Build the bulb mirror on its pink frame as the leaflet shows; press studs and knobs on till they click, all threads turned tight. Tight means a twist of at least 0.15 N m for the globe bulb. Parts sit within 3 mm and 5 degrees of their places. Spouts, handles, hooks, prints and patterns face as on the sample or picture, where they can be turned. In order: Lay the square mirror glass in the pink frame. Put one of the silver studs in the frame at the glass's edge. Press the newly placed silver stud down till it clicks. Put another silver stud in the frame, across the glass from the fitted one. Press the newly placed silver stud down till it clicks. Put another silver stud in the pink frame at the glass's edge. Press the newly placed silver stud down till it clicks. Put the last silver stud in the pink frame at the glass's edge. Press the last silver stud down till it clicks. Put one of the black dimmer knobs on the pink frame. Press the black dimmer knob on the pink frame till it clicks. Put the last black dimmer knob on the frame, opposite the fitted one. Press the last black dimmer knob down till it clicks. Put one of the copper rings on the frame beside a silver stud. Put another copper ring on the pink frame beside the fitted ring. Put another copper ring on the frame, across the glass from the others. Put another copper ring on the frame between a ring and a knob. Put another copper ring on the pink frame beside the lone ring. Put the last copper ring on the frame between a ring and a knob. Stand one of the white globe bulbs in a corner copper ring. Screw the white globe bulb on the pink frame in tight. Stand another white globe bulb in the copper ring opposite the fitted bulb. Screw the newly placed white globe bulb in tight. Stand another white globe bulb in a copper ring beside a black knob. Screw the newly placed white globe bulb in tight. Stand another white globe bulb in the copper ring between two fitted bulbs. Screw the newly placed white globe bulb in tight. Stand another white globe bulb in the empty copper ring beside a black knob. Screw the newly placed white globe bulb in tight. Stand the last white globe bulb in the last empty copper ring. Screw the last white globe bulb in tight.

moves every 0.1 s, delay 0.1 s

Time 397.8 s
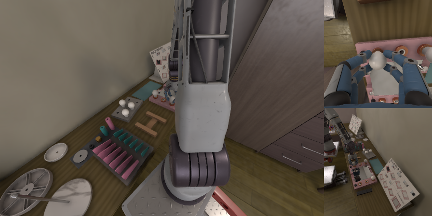C545 R519621391501600500433500574025t519479646i518520646m482519646r482480646e520482334

R500499500500556500500
R500499500500556500500
R499500500500556500500
R499500500500556500500
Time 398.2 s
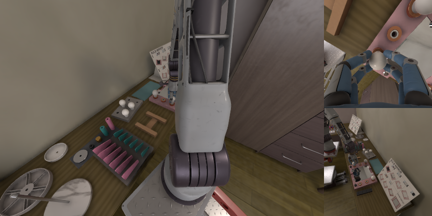C545 R519621391501600500511500599025t519479646i518520646m482519646r482480646e520482334

R499499500500556500500
R499500500500556500500
R499500500500556500500
R499499500500556500500
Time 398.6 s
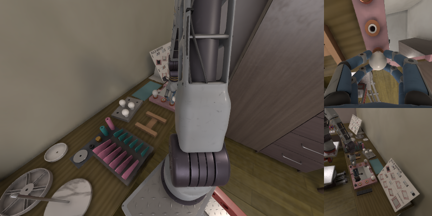C545 R519621391500600500581500558025t519480646i518520646m482519646r482481646e520482334

R500500500500556500500i500491497m500490497
R500500501500556499500
R499499501500556499500
R499499500501556500500
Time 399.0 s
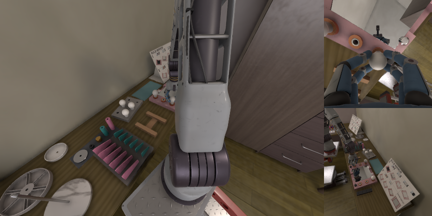C545 R519621391501600499598499478024t519480646i518520646m482519646r482481646e520482335

R500500500501556500500
R500500501500556500500
R500499501500556500500
R500499500500552500500
